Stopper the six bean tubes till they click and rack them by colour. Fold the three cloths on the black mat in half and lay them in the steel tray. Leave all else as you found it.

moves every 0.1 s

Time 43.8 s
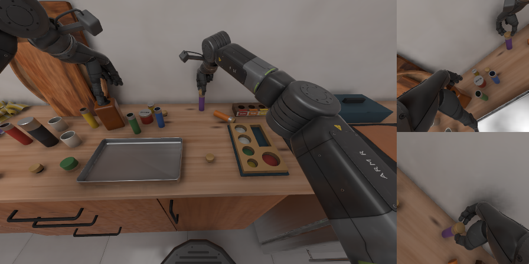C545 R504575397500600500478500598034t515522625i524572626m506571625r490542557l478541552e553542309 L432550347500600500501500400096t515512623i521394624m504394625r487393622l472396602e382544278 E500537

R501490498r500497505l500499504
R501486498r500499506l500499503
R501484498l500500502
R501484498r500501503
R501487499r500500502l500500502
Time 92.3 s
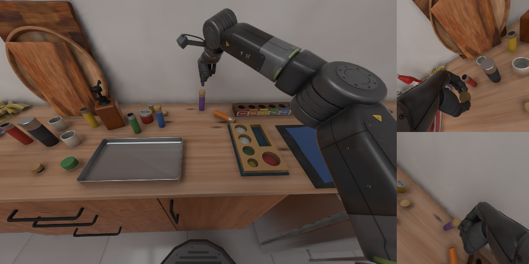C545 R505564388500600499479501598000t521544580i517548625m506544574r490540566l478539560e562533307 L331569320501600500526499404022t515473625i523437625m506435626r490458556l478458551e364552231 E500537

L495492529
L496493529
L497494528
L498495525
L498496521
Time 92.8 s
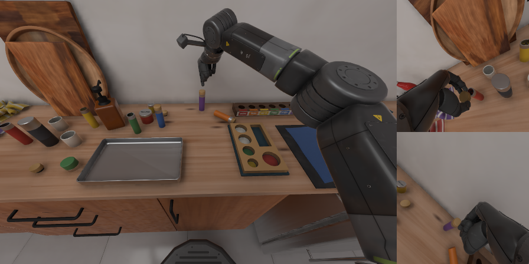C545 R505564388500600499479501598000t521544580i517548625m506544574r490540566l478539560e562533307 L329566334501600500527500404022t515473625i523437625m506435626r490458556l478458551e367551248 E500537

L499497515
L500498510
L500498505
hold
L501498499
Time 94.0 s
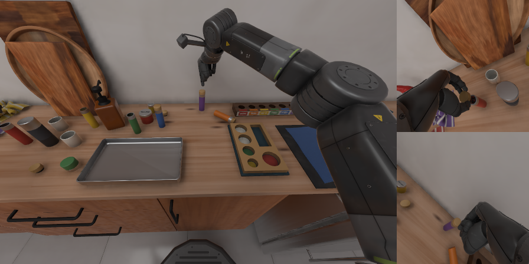C545 R505564388500600499479501598000t521544580i517548625m506544574r490540566l478539560e562533307 L328568339500600500527500404022t515473625i523437625m506435626r490458556l478458551e368550254 E500537

L502505499e499500497
L501505499e499499498
L501505499t499489497i500504499r500499500
L501506499
L502506499
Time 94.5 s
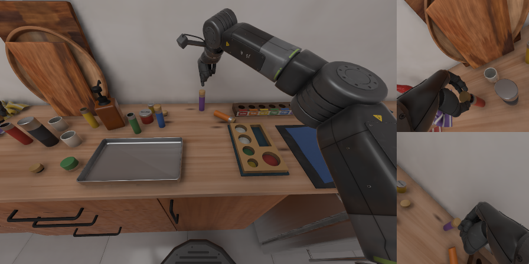C545 R505564388500600499479501598000t521544580i517548625m506544574r490540566l478539560e562533307 L328571339500600500527500404022t514473624i524437625m506435626r490457556l478458551e368551252 E500537

L501505499
L501505498
L501505499
L502506499
L502505499
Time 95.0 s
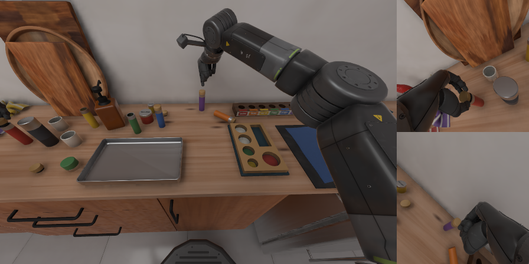C545 R505564388500600499479501598000t521544580i517548625m506544574r490540566l478539560e562533307 L328575339500600500527500404022t514473624i524437625m506434626r490457556l478458551e367552251 E500537

L501504499t501490497m500507497
L501502499
L501501499
hold
hold
Lt502488498i499504499
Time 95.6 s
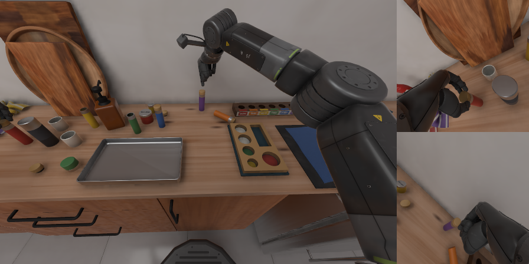C545 R505564388500600499479501598000t521544580i517548625m506544574r490540566l478539560e562533307 L328576339500600500527500404022t514473624i524437625m506435625r490457556l478458551e367552250 E500537

Lt502486497i499505499m500507498
Lt502485496m500508497
hold
hold
L501498499t501493498i499503499m500504498
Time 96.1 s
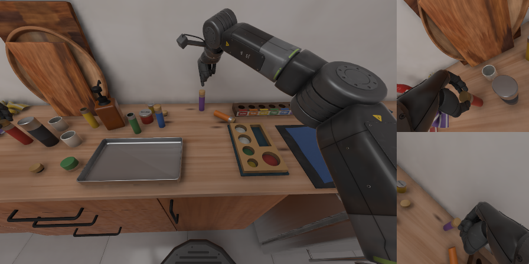C545 R505564388500600499479501598000t521544580i517548625m506544574r490540566l478539560e562533307 L328576339500600500527500404022t515473624i524437625m506435625r490457556l478458551e367552250 E500537

L501497499t499500500i500501500m500501500
Lt500501500i500499500m500499500
Lt500501500i500498500m500498500
L502497498t500501500i500497500m500498500
L502496498t500502500i500497500m500497500
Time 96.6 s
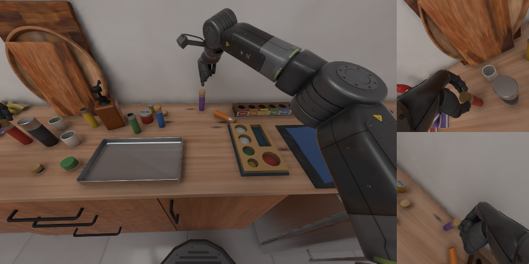C545 R505564388500600499479501598000t521544580i517548625m506544574r490540566l478539560e562533307 L328576339500600500527500404026t515475624i524435625m506433625r490457556l478458551e367552250 E500537

L501494499t500506500i500492500m500494500r500502503l500501503
L501492499t500504500r500503504
L501488499i500495500r500502506l501502506
L502485499l500501503
L502484499l500500503
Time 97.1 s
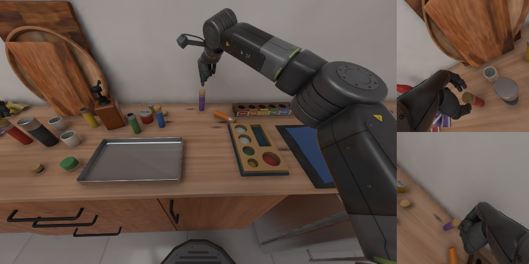C545 R505564388500600499479501598000t521544580i517548625m506544574r490540566l478539560e562533307 L328572339500600500527500404038t515480624i524427625m506427625r490460562l478460556e367551251 E500537

L501485499r500500502l500500502
L501488499r500500502
L501492499r500500502l501500501
Lr500500502l501500501
hold
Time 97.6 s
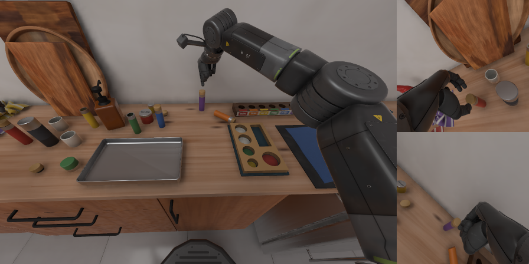C545 R505564388500600499479501598000t521544580i517548625m506544574r490540566l478539560e562533307 L328568339500600500527500404038t515480624i524427625m506427625r490460565l479460558e368550253 E500537

Ll500501501
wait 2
Lt505498501i500496500m500499500
Lt529484498i501478499m500488502r500501505l501500501
Lt548463485i502455491m500468502r498491535l500501513
Lt546446468i502447481m499437488r494448553l492478540
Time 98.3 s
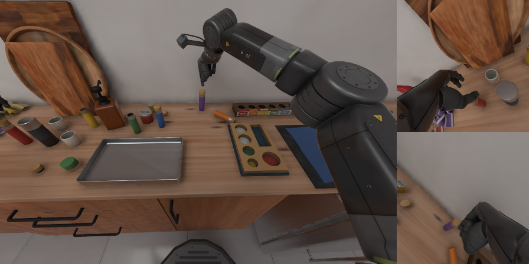C545 R505564388500600499479501598000t521544580i517548625m506544574r490540566l478539560e562533307 L328568339500600500527500404043t556455617i526391621m506402628r490458592l479463569e368550253 E500537

Lt518439457i501457475m498438477r492404528l481436536
Lt490450462m498465482r493414498l479424511
Lt488474479m499489491r500454482l488445487
Lt494493496i499501501m499500500r501488491l498481491
Lt500509508i494522518m499523514r502505504l500496497
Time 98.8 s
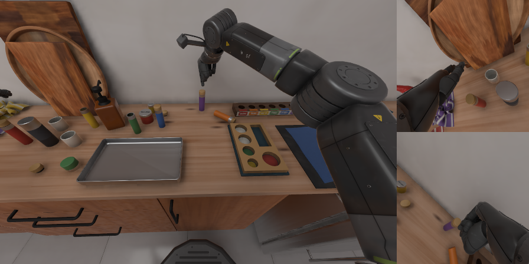C545 R505564388500600499479501598000t521544580i517548625m506544574r490540566l478539560e562533307 L328568339500600500527500404026t561399576i525361602m504354610r483362604l459382591e368550253 E500537

Lt494523514i491556529m499569514r502543516l503518511
Lt482535512i492578520m502594480r505586497l512560507
Lt469542500i498568505m503571453r506583460l517574477
Lt470535492i501537497m503530456r505547451l513551460
Lt482519493i501514497l508516465
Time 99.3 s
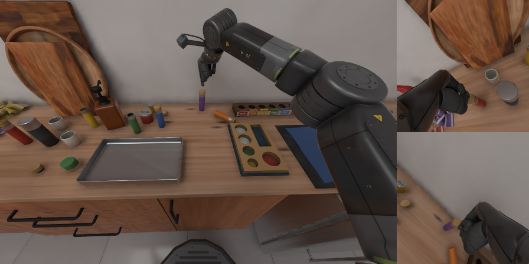C545 R505564388500600499479501598000t521544580i517548625m506544574r490540566l478539560e562533307 L328568339500600500527500404000t528451584i517448626m506456578r490460574l476461570e368550253 E500537

Lt492508498i500502499m500501494
Lt498501498i500504499m500500498r501500494l501500494
Lt498502499
Lr500499497
Lt499501499
Lt499500499
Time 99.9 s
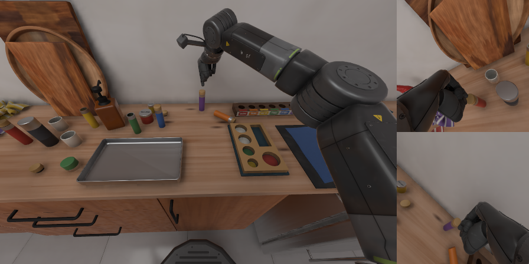C545 R505564388500600499479501598000t521544580i517548625m506544574r490540566l478539560e562533307 L328568339500600500527500404000t521456581i517452624m506457575r490460566l478461560e368550253 E500537

Lt499500499
hold
L501500498
L501502498
L500504498
L500505498
L500505497
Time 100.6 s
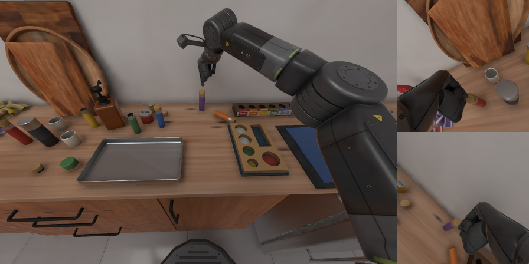C545 R505564388500600499479501598000t521544580i517548625m506544574r490540566l478539560e562533307 L328570339500600500527500404000t521456580i517452624m506457575r490460566l478461560e368550252 E500537

L501505497
L501505498
L501505499
L501506499
L502506499
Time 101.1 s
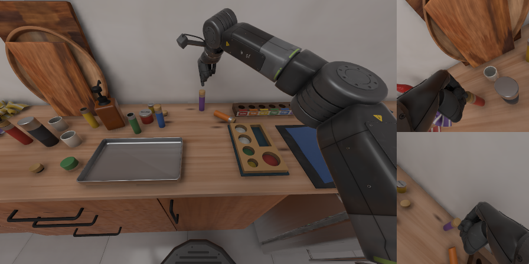C545 R505564388500600499479501598000t521544580i517548625m506544574r490540566l478539560e562533307 L328573339500600500527500404000t521456580i517453624m506457575r490460566l478461560e367552251 E500537

L501506499
L501507499
L500508499i500497501
L500508498
R500499499 L499508498
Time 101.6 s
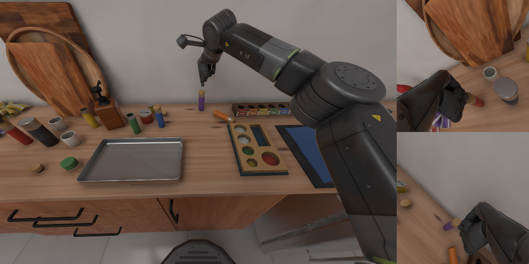C545 R505564388500600499479501598000t521544580i517548625m506544574r490540566l478539560e561533307 L328573339500600501527501404000t521456580i518457623m506457575r490460566l478461560e367552251 E500537

Li499495502
Li499494502
Li498493503
Li498493502
Li498493502
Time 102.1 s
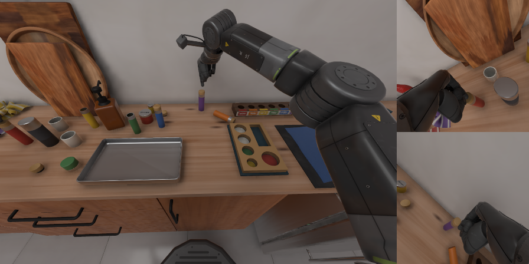C545 R505564388500600499479501598000t521544580i517548625m506544574r490540566l478539560e561533307 L327573339500600502527501404000t521456580i518456623m506457575r490460566l478461560e366552251 E500537

L500509498
L500510497
L500512497
L500513497i498492503
L500514498
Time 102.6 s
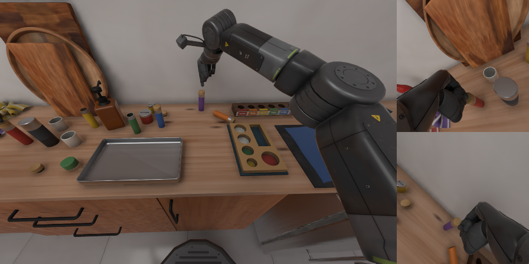C545 R505564389500600500479500598000t521544580i517548625m506544574r490540566l478539560e561533308 L327574340500600502527502404000t521456580i518457623m506457575r490460566l478461560e366552251 E500537

L499516498
Li498489503
Li497487504
Li497486504
hold
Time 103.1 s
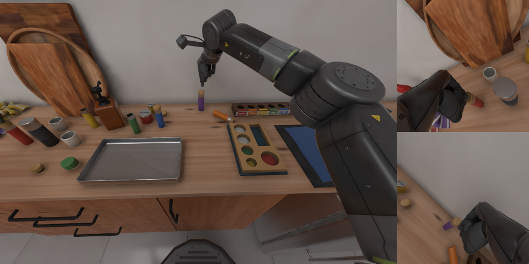C545 R504564389500600500479500598000t521544580i517548625m506544574r490540566l478539560e560533308 L327574340500600503527502404000t521456580i518455624m506457575r490460566l478461560e366553251 E500537

Li498488503
Li498487503
L498517498
L498518498i497487503
L498519499i497486503
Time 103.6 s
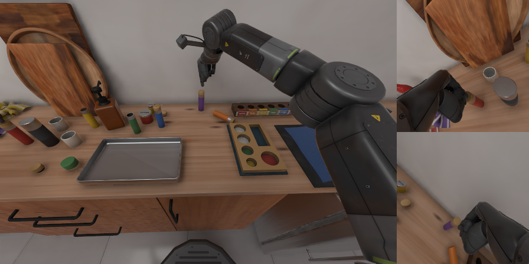C545 R504564389500600500479500598000t521544580i517548625m506544574r490540566l478539560e560533308 L327574340500600503527503404000t521456580i518454624m506457575r490460566l478461560e366553251 E500537

L498520499
L498521499
Li497486503
Li497485503
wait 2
L498517499i497484504
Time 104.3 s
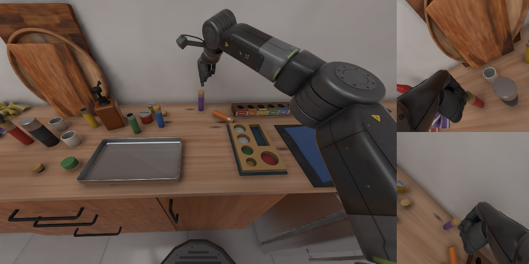C544 R504563389500600500479500598000t521544580i517548625m506544574r490540566l478539560e560533308 L327574340500600504527504404000t521456580i517454624m506457575r490460566l478461560e365553251 E500537

L498512499
L498508499
L498505499
L498501499i498488502
L499497499i498489502
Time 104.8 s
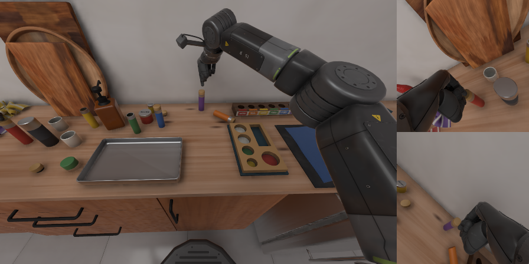C545 R505563388500600499479501598000t521544580i517548625m506544574r490540566l478539560e561533307 L327573339500600501527501404000t521456580i516443627m506457575r490460566l478461560e367552251 E500537

L500493499
L502489498i499496500
L503486498i501505499
L503486498i501509498
L502491499i502510498
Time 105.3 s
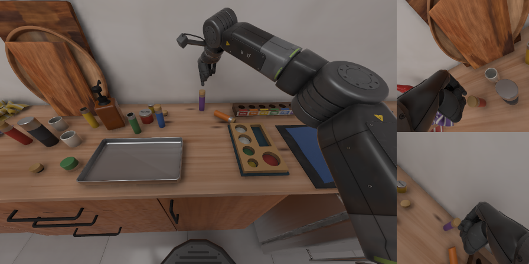C545 R505563388500600500479500598000t521544580i517548625m506544574r490540566l478539560e562533307 L328568338500600500527500404000t521456580i516446626m506457575r490460566l478461560e368550253 E500537

Li501506498
L501499499
hold
hold
hold
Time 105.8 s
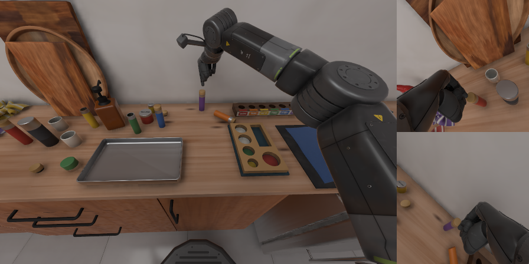C545 R505563388500600500479501598000t521544580i517548625m506544574r490540566l478539560e562533307 L328568338500600500527500404000t521456580i517452624m506457575r490460566l478461560e368550253 E500537

L501499499
hold
hold
hold
hold
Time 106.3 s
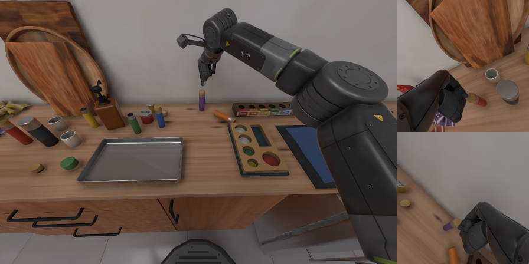C545 R505563388500600499479501598000t521544580i517548625m506544574r490540566l478539560e562533307 L328568338500600500527500404000t521456580i517452624m506457575r490460566l478461560e368550253 E500537

hold
hold
hold
hold
L503498493500501500500
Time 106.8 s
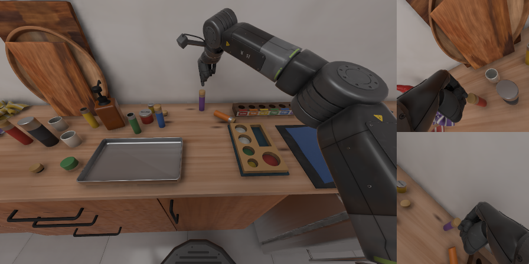C545 R505563388500600499479501598000t521544580i517548625m506544574r490540566l478539560e562533307 L328568338500600500527500404000t521456580i517452624m506457575r490460566l478461560e368550253 E500537

L505496487500502500500
L508495477500503500500
L512495471500503500500
L515495468500504500500
L517496468500505500500
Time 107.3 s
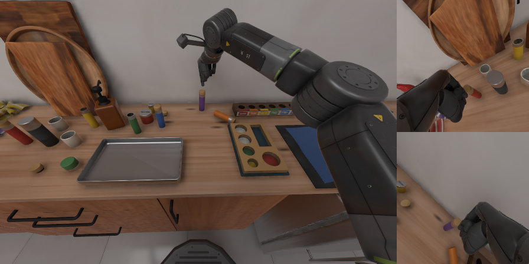C545 R505563388500600499479501598000t521544580i517548625m506544574r490540566l478539560e562533307 L332566328500600500522500403000t521456580i517452624m506457575r490460566l478461560e365552241 E500537

L519497471500505500500
L520499474500505499500
L522500478500505499500
L523502480499505499500
L525504482500505500500
